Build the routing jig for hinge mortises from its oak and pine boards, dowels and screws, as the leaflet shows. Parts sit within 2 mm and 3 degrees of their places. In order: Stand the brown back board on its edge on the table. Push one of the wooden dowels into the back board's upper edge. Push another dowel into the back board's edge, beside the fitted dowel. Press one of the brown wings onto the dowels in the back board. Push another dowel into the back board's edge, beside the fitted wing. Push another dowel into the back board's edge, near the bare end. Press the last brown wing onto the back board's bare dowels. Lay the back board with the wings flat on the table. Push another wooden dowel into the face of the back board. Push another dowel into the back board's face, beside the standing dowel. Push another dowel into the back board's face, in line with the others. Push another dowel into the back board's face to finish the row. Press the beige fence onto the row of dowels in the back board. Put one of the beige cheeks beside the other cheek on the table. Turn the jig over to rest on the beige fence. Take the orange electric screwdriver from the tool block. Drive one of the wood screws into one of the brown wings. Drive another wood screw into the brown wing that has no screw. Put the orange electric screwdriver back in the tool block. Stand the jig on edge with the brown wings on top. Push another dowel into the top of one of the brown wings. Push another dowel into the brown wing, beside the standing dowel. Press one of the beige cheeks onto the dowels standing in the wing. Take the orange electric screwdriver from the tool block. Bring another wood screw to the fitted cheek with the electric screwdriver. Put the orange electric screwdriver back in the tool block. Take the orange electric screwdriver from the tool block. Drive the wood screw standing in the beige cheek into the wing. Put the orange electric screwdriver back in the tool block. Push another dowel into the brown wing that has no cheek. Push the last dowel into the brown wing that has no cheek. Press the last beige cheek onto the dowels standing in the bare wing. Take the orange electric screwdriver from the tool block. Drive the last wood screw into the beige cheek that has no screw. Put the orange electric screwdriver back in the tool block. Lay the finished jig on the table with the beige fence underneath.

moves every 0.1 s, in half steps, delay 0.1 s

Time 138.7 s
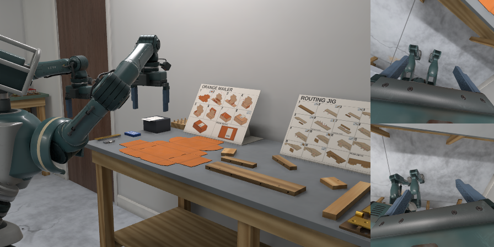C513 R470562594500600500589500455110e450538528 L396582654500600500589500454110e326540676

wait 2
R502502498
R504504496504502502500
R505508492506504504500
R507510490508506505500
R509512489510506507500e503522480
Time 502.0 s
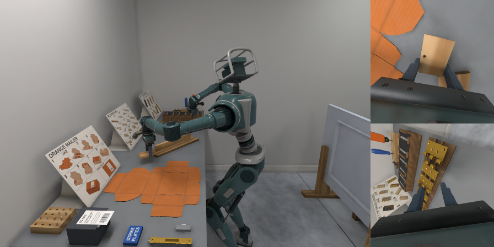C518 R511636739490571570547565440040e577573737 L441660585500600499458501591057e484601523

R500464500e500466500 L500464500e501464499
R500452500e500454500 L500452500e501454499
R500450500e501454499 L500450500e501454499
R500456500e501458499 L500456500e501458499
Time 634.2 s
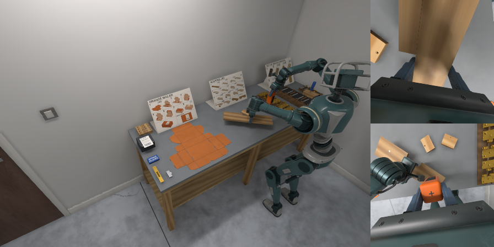C540 R675715598489598518584500555042e753658608 L640777593501600499479500402076e617690530

R580510563e584502536 L516416463
R583518564e586510535 L512432465
R583518564e585516532 L510448474
R583516564e586520527 L506468487
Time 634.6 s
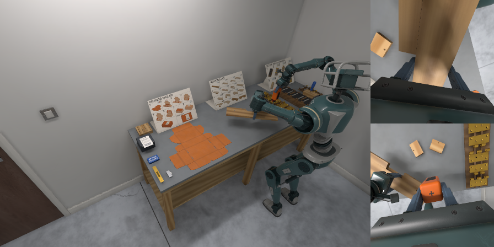C540 R691716611488598518584500555042e771659616 L643760586501600500479500402076e616682520

R576512560e578520518
R542488533
R502460500
R462442468
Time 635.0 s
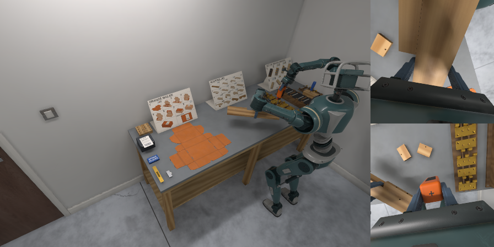C540 R705718623488598517584500555042e786662620 L644757584501600499479500402076e615681518

R438442450
R431444443
R428442440e424466459
R429442442e425468455
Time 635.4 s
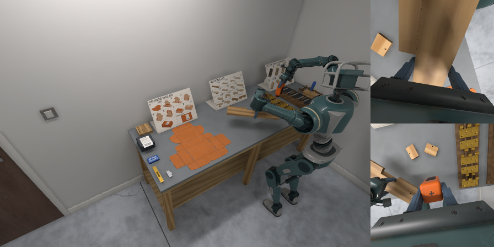C540 R696707616489598518584500555042e775657616 L644757584501600500479500402076e615681518

R431442441e426474452 L500496500502498502500
R436448447e433482453 L500496500
R443454453e439486452
R455462463 L502494500500500500500
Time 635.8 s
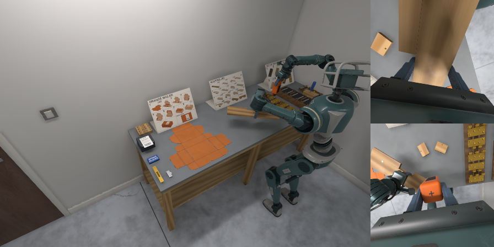C540 R680694602489598518584500555042e759651605 L644757584500600500480500402076e615681518

R466470471
R483484483
L500496500
R502498500
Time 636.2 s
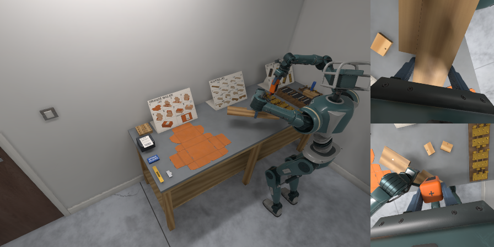C540 R672689596489598518584500555042e751650599 L644757584501600500480500402076e615681518

hold
hold
hold
hold
L500494500
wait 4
B500501500
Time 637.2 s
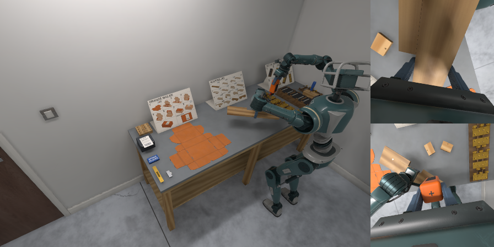C540 R672689596489598518584500555042e751650599 L644757584501600500480500402076e615681518

B500502500
L500496500 B500503500
B500505501
B501506501
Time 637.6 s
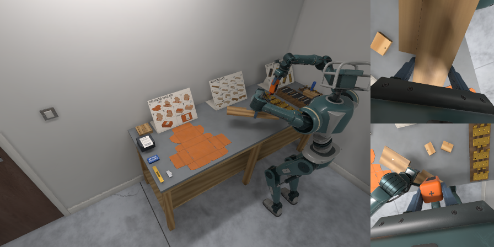C540 R672689595488598518584500555042e751650598 L643757584501600500480500402076e615681517

B501507501
B501508501
B500509501
B500510501
